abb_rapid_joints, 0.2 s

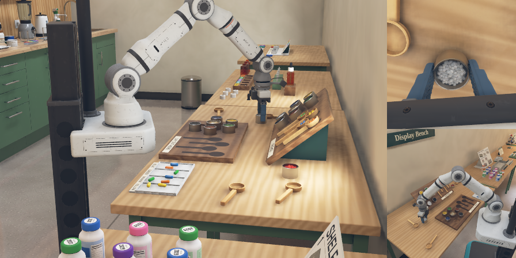R joints -15 45 90 0 45 18, 636 157 25, 0 1 -100, -6 -100 -1, 47. Torso joints 474. Base. Camera 58 -1883 541, 13 96 -26, 99 -14 -1
MoveAbsJ [-15.1,44.5,90.3,0.4,45.1,18.2], vmax, fine, tool0;
g_MoveTo 46.6;
Set_torso [474.0];
Set_base [0.0,0.0,0.0];

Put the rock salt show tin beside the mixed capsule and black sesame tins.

MoveAbsJ [-15.1,42.8,90.3,0.4,46.8,18.2], vmax, fine, tool0;
g_MoveTo 40.7;
